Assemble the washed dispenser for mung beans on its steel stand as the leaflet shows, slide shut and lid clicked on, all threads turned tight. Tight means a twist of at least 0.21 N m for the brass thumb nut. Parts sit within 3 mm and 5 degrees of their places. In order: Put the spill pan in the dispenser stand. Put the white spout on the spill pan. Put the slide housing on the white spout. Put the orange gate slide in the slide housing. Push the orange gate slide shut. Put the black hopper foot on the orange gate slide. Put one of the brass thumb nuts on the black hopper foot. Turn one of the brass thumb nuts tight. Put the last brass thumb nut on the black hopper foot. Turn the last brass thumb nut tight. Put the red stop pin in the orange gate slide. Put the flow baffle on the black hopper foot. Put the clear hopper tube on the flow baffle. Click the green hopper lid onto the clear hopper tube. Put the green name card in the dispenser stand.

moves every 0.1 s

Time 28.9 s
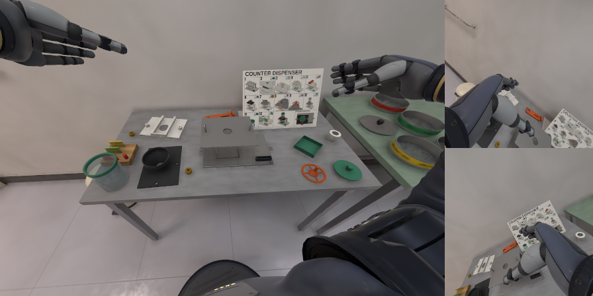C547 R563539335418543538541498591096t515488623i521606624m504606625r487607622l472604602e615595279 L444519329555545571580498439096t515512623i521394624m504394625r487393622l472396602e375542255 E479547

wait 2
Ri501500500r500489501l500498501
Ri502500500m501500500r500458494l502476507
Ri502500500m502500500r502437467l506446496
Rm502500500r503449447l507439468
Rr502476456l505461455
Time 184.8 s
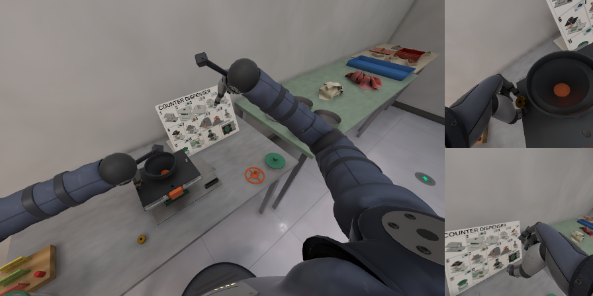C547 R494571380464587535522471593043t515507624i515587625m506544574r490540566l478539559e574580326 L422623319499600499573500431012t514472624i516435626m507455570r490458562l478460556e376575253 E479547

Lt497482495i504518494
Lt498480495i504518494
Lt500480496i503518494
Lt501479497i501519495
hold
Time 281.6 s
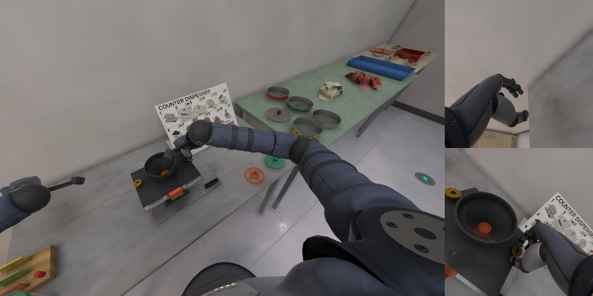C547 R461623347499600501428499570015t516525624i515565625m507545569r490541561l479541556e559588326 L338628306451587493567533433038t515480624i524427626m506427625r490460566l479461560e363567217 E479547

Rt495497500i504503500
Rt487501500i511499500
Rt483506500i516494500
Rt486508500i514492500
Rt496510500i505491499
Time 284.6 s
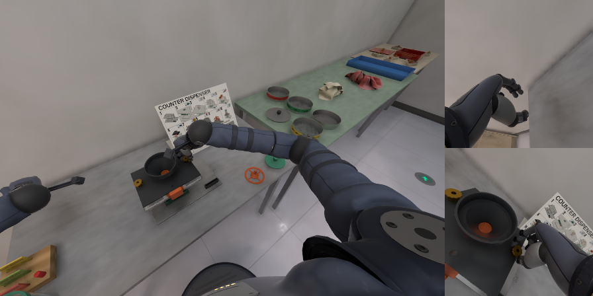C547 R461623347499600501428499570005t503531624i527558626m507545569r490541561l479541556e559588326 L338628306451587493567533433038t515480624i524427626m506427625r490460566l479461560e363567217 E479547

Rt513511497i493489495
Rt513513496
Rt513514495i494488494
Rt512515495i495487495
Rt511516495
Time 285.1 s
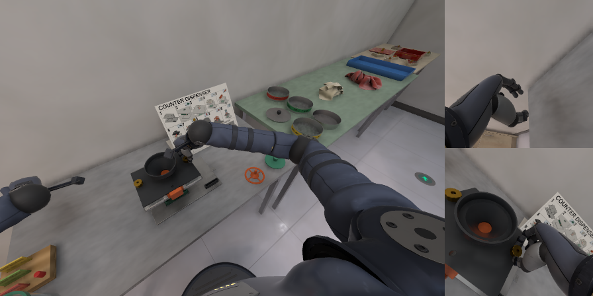C547 R461623347499600501428499570012t512527624i519563625m507545569r490541561l479541556e559588326 L338628306451587493567533433038t515480624i524427626m506427625r490460566l479461560e363567217 E479547

Rt509517495
Rt503498499i498502500
Rt502495500i499505500
Rt499496500
Rt493498500i505503500
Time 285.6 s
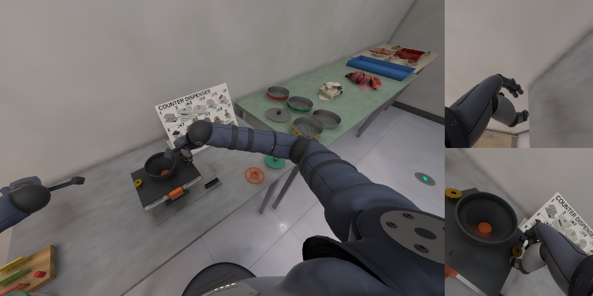C547 R461623347499600501428499570018t517523624i515567625m507545569r490541561l479541556e559588326 L338628306451587493567533433038t515480624i524427626m506427625r490460566l479461560e363567217 E479547

Rt486502500i512498500
Rt484507500i516494500
R500500500t488509500i511492500
Rt498510500i503490499
Rt507513499i495487497
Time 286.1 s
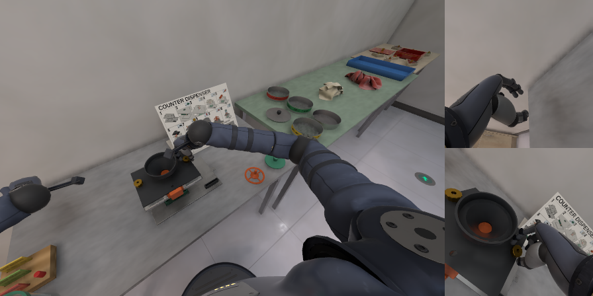C547 R461623347499600501428499570009t499529624i532562626m507545569r490541561l479541556e559588326 L338628306451587493567533433038t515480624i524427626m506427625r490460566l479461560e363567217 E479547

Rt512514498i492485495
Rt513509499i493489496
Rt513509499i493490496
Rt513509498
Rt513511497i493490495
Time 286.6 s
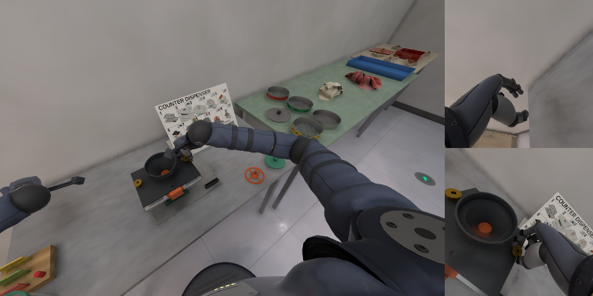C547 R461623347499600501428499570006t503531625i527558625m507545569r490541561l479541556e559588326 L338628306451587493567533433038t515480624i524427626m506427625r490460566l479461560e363567217 E479547

Rt514512496
Rt514513496i493488495
Rt513514496i494487495
Rt513515495i495486495
Ri498486495
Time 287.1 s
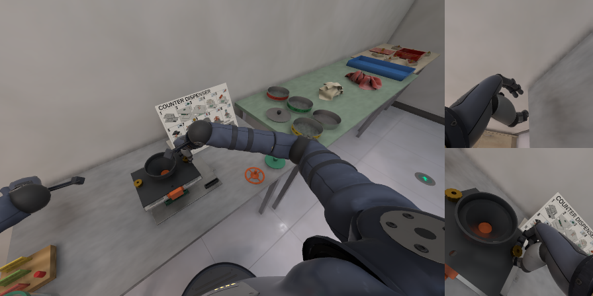C547 R461623347499600501428499569012t510527624i518562626m507545569r490541561l479541556e559588326 L338629306451587493567533433038t515480624i524427626m506427625r490460566l479461560e363567217 E479547

Rt506499500i497502500
Rt505497500i498505500
Rt504496500i498506500
Rt498497500i503503500
Rt490500500i510500500
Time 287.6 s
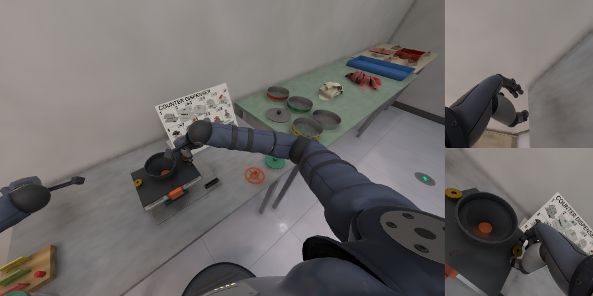C547 R461623347499600501428499570018t516523624i515568626m507545569r490541561l479541556e559588326 L338628306451587493567533433038t515480624i524427626m506427625r490460566l479461560e363567218 E479547

Rt484505500i515495500
Rt485508500i514492500
Rt493510499i507491499
Rt503512499i497488497
Rt511515498i492486495
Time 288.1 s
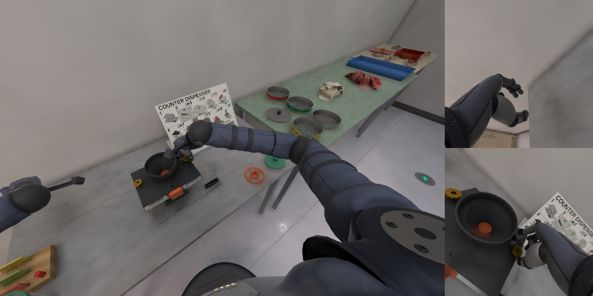C547 R461623347499600501428499570004t500532624i531558625m507545569r490541561l479541556e559588326 L338628306451587493567533433038t515480624i524427626m506427625r490460566l479461560e363567217 E479547

Rt513510499i492489496
R500500500t513509499
hold
Rt514510498i494489496
Rt514510497i493489495
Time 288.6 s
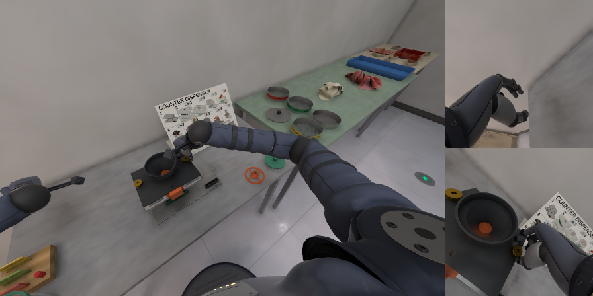C547 R461623347499600501428499570004t502532624i527558625m507545569r490541561l479541556e559588326 L338628306451587493567533433038t515480624i524427626m506427625r490460566l479461560e363567217 E479547

Rt516511497i493489495
Rt516512496i493488495
Rt516513496
Rt515515496i496487495
Rt511515496
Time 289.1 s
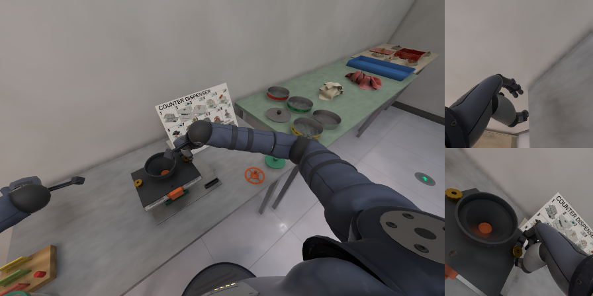C547 R461623347499600501428499569011t507527624i518562625m507545569r490541561l479541556e559588326 L338629306451587493567533433038t515480624i524427626m506427625r490460566l479461560e363567217 E479547

Rt510509498i499492497
Rt509499500i499501500
Rt509495500i498506500
hold
hold
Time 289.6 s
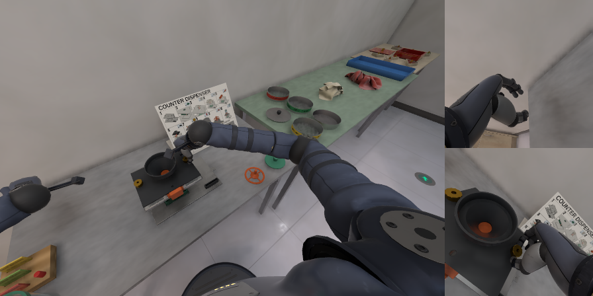C547 R461623347499600501428499570017t515524624i515566625m507545569r490541561l479541556e559588326 L338628306451587493567533433038t515480624i524427626m506427625r490460566l479461560e363567217 E479547

Rt499499500i500501500
Ri501500500
Rt500501500i500501500
Rt500501501m500500502r500500502l500499501
Ri500502500l500498503
Rr500500502
R500496500m500500502r500500502
R500490500l501500501
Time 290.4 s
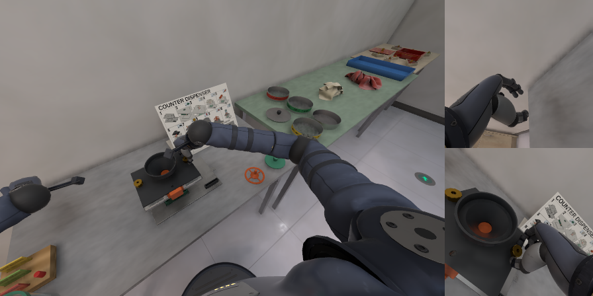C547 R461623347499600501428499570020t516523625i515570625m507545572r490541564l478539559e559588326 L338628306451587493567533433038t515480624i524427626m506427625r490460566l479461560e363567217 E479547

R500487500
R501488500m499499501r500499501
R501492500
Rm500499501r500499501
hold
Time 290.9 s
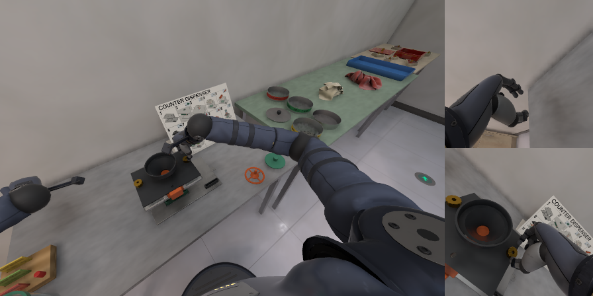C547 R461618347499600501428499570019t516523625i515571625m506544574r490540566l479539559e558586327 L338628306451587493567533433038t515480624i524427626m506427625r490460566l479461560e363567217 E479547

Rm500500501
hold
Rt499499500i500502500m500500501
Rt499491501i501508501m499500512
Rt499480502i502522502m498515536
Rt500474500i507528500m499546547
Rt501475497i505520498m499559536
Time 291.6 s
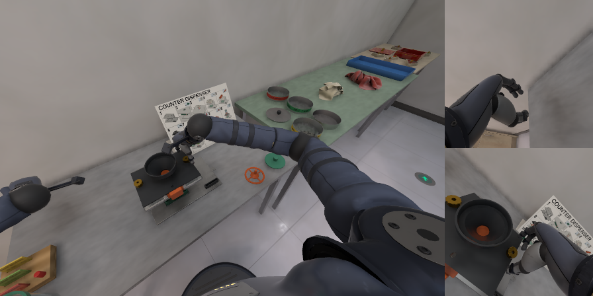C547 R461618347499600501428499570067t515501626i520596627m504570619r490540566l479539559e558586327 L338628306451587493567533433038t515480624i524427626m506427625r490460566l479461560e363567217 E479547

Rt501483497i506514497m502547515
hold
Rt500496499m502508499
Rt499500500i500499500m500501499
Rt500508501i500488501m500491499
Rt500511501i500485501m500488500
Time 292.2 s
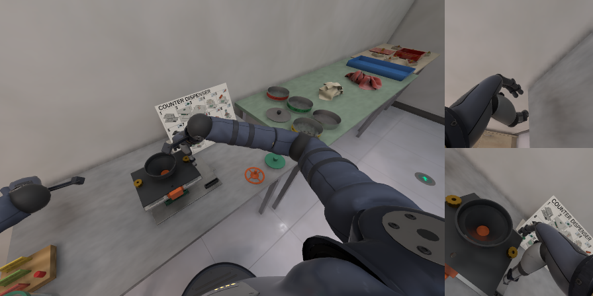C547 R461618347499600501428499570096t515490624i523601625m506603625r490540566l479539559e558586327 L338628306451587493567533433038t515480624i524427626m506427625r490460566l479461560e363567217 E479547

Rt500512501i500487500m500487500
Rt500512500i500489500m500487500
Rt500512500i500488500m500488500
Rt500512500i500488500m500488500
Rt500512500i500495500m500490500
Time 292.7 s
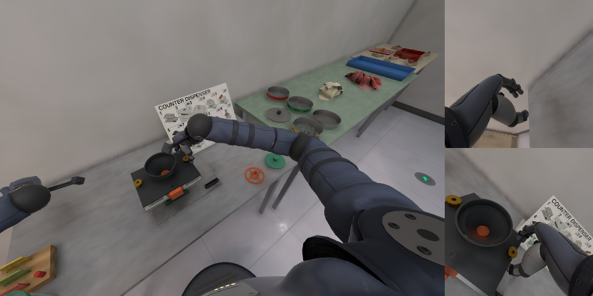C547 R461618347499600501428499570056t515509624i524580625m506582625r490540566l479539559e558586327 L338628306451587493567533433038t515480624i524427626m506427625r490460566l479461560e363567217 E479547

Rt500504500i500496500m500495500
Rt500503500m500497500
Rt500503500
Ri500499500m500498500
Rt500508499i500496499m500495499r500501498l500501498
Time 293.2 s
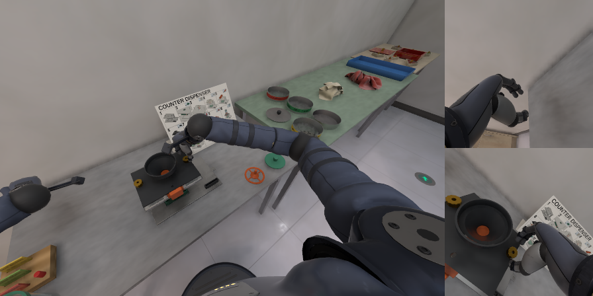C547 R461618347499600501428499570044t515517624i524576625m506576625r490540566l479539559e558586327 L338628306451587493567533433038t515480624i524427626m506427625r490460566l479461560e363567217 E479547

R500503500t500502500i500498500m500499500r500501500l500501500
R500509500t500499500i500501500m500501500r500500501l500500501
R500512500
R500512500i500501500
R500509500
